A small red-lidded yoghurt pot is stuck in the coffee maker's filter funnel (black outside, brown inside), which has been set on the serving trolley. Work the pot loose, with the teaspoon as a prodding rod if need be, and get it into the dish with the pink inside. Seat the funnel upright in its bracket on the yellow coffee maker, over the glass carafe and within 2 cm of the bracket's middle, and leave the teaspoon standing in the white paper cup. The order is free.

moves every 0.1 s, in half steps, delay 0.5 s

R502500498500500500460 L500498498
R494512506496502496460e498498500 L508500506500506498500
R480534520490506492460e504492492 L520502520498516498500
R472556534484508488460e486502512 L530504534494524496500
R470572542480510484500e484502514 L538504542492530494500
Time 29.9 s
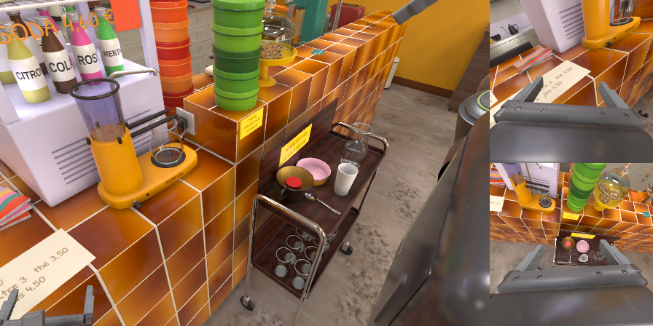C539 R570520388454573551550474583110e646520392 L413637317462529588590535527110e490632222

R470584546480510484500e488500510 L544506548492534492500
R474588542484510486500e496490498 L548506548494536492500
R482580534488508490500e498486494 L542504540494532494500
R490564524490506492500e490506510 L534500532494526496500
R494554518492504494500e466568556 L528502526496520496500
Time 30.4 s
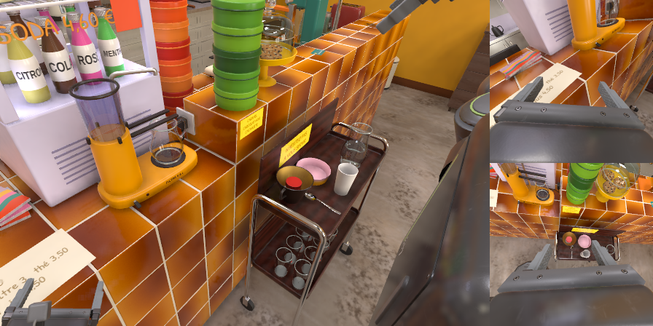C539 R565529394462581545552478583072e645520393 L418638323475533591593533513110e488632226

R494554520494504494500e454598570 L528502528496520496500
R490574526494506494500 L536504538494526494500
R492590528492508494500 L544502544492532494500
R496596526492506496500 L552502546492536494500
R498596524492506498500 L554502544492536494500
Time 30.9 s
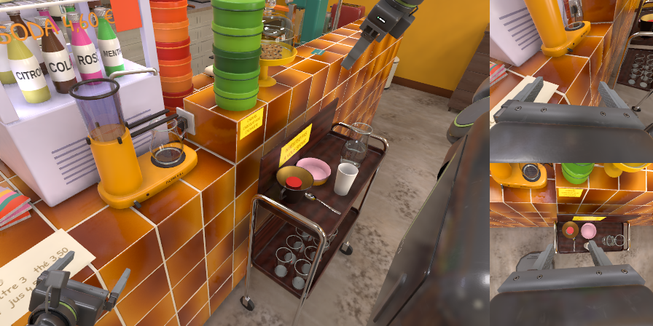C539 R559551404475590536556484581068e643519395 L429639334504539592595528484110e483630237

R496598524494508500500 L554500544492534492500
R494600524496508502500 L554500544492534492500
R496600522496510504500 L554500544492536494500
R498598520498510506500 L556498540492536494500
R496598518500512508500 L560494538492534494500
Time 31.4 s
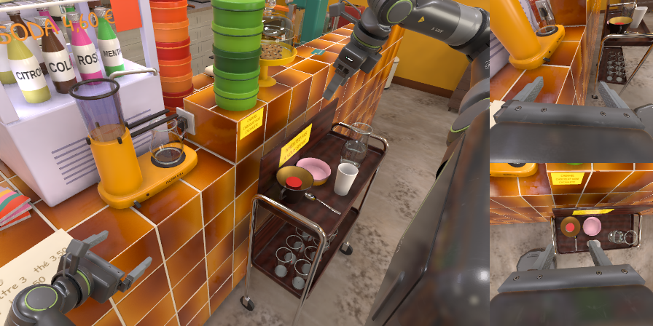C539 R556574412481594530560487579068e636539406 L440641347531543584588521457110e479627251

R496598518500514508500 L562492536492534494500
R496598516498516508500 L560490534492534494500
R494600514498518508500 L558490530492532494500
R494596510500520506500 L552490522494526494500
R494590506500518504500 L544490516496522496500
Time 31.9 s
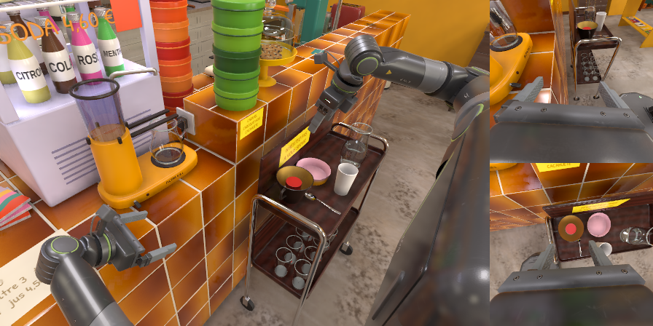C539 R554605420480594527568493573068e636572404 L457641360562546563567510426110e475616274

R494578500498514502500 L534490512496518498500
R496564498498512500500 L526492508496512498500
R496550496498510500500 L516494502498506498500
R498536494500506500500 L506496496500502500500
R498518496500504500500
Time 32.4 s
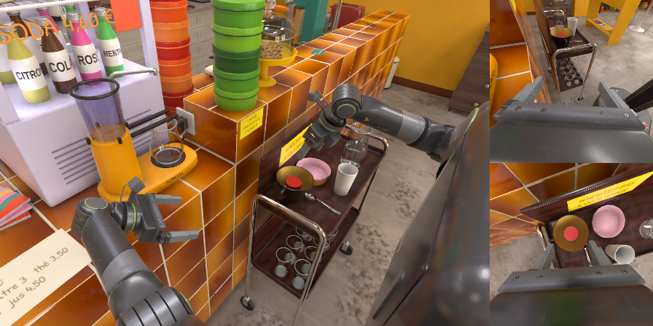C539 R552630424479593529579499561068e633597394 L471639368579546542546502411110e475606288

hold
hold
hold
hold
R502496496
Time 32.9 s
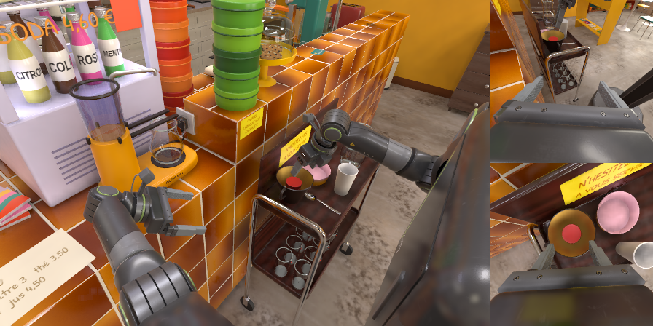C539 R551646424481594529584500554068e628613383 L475638370582545534539500408110e475601294

R502494496 L502496494
L502496492
R500496496
hold
L502496496
hold
R498516502
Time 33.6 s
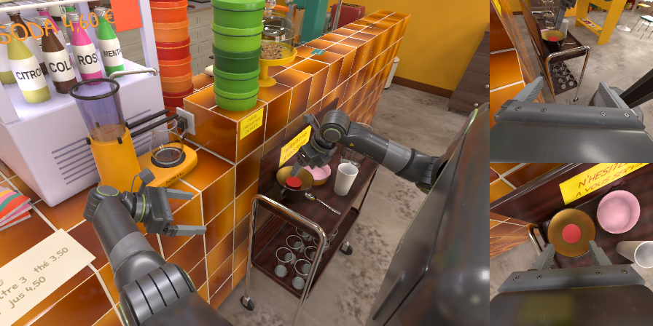C539 R551646424481594529585500553068e627613382 L475638370582546534539500408110e475601294

R496540508
R492554512
R490556514
R492550512
R494542510
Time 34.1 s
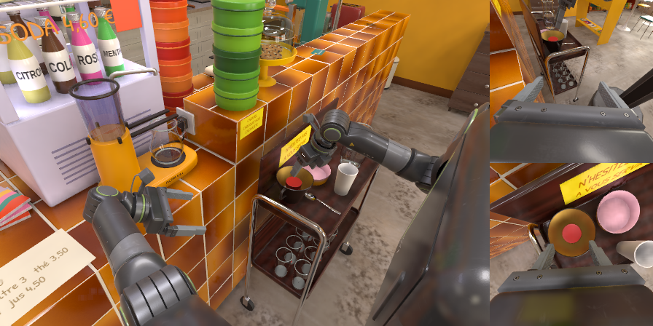C539 R551646424481594529584500554068e627614382 L475638370582546534539500408110e475601293

R494534508
R494526506502500500460
R496516504502500500460
R498506502500500500460
R500500500
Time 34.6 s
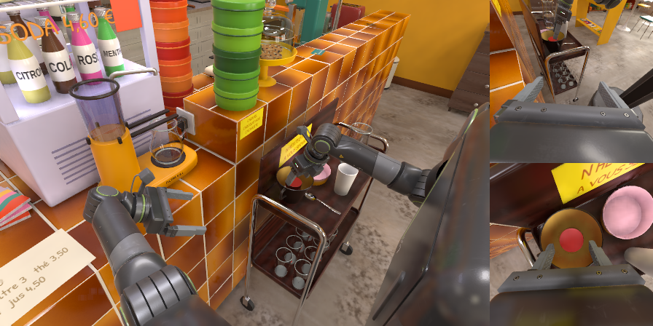C539 R549659427481594528584500553068e622620376 L475638370582546534539500408110e475601293

R500498498500500500490
R500498498500500500490
R500498498500500500490
hold
hold
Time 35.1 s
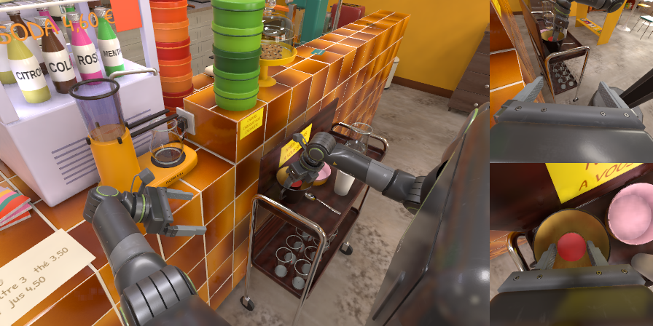C539 R548666429482594529584500554054e619623374 L475638370582546534539500408110e475602293

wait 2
R506468494
R510436490500498500500
R508412480502490502500
R504404468504482506500
R498418462504474508500
R490442460504466508500 L502498494
R482458460506464510500
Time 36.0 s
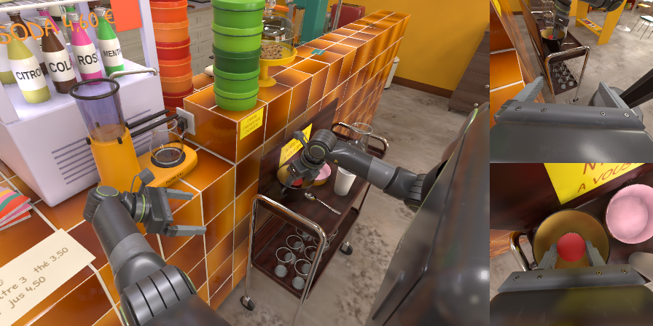C539 R549660429482594529584500554053e622620377 L475638370582546534539500408110e475601293

R480464460506464510500
R478466460506464508500
R476468462506464508500
R474472462506464510500
R472476462506462510500
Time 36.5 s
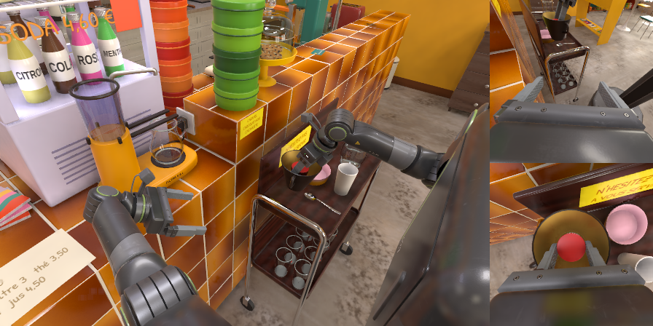C539 R547641420468591526567503574053e632610383 L476638370582545534539500408110e475602293

R468480462506464510500
R466482464506464510500
R464484464506464508500
R462488464506464508500
R458492464506464510500
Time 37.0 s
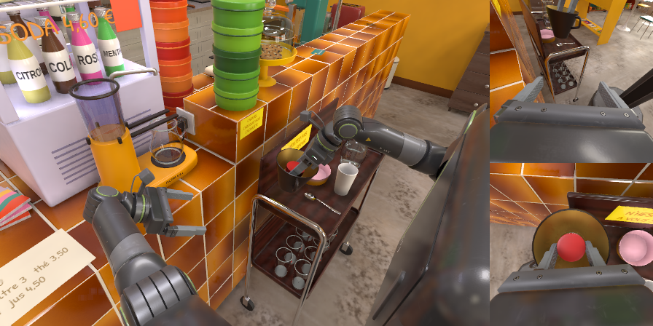C539 R540634410453587516537503593053e634607384 L475638370582546534539500408110e475602293

R456494464504464510500
R456496464506464508500
R454500466506464508500
R450502466506464510500
R450504464506464510500
